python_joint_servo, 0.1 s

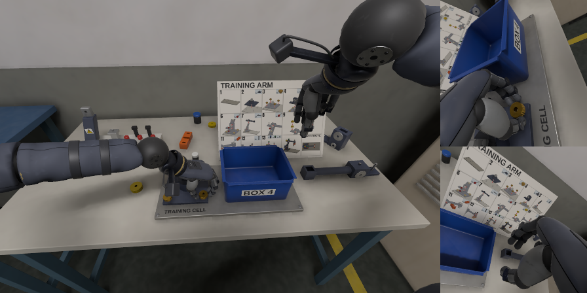R joints 132 65 -98 127 85 -101 83, 430 -280 292, 0 0 -100, 90 -43 0, 38, tips 15 20 124, 23 73 125, 6 73 125, -10 40 66, -21 39 59. L joints 96 24 -108 100 97 -36 -8, 478 -48 44, 0 -1 -100, -18 98 -1, 26, tips 15 -25 125, 24 -66 125, 6 -66 125, -10 -42 56, -22 -42 51. Torso joints 560. Base. Head -13 40. Camera 133 -20 522, 74 -18 -64, -23 -97 0
right.servo_j([2.310, 1.128, -1.706, 2.225, 1.491, -1.758, 1.443])
right.gripper.move(0.038)
right.move_thumb(0.015, 0.020, 0.124)
right.move_index(0.023, 0.073, 0.125)
right.move_middle(0.006, 0.073, 0.125)
right.move_ring(-0.010, 0.040, 0.066)
right.move_little(-0.021, 0.039, 0.059)
left.servo_j([1.669, 0.418, -1.886, 1.748, 1.701, -0.634, -0.132])
left.gripper.move(0.026)
left.move_thumb(0.015, -0.025, 0.125)
left.move_index(0.024, -0.066, 0.125)
left.move_middle(0.006, -0.066, 0.125)
left.move_ring(-0.010, -0.042, 0.056)
left.move_little(-0.022, -0.042, 0.051)
torso.move(0.560)
base.move(0.000, 0.000, 0.000)
head.move(-0.231, 0.700)

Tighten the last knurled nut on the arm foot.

right.move_index(0.023, 0.074, 0.125)
right.move_little(-0.022, 0.040, 0.059)
left.gripper.move(0.037)
left.move_thumb(0.015, -0.020, 0.125)
left.move_index(0.024, -0.072, 0.125)
left.move_middle(0.006, -0.072, 0.125)
left.move_ring(-0.010, -0.041, 0.060)
left.move_little(-0.021, -0.040, 0.054)
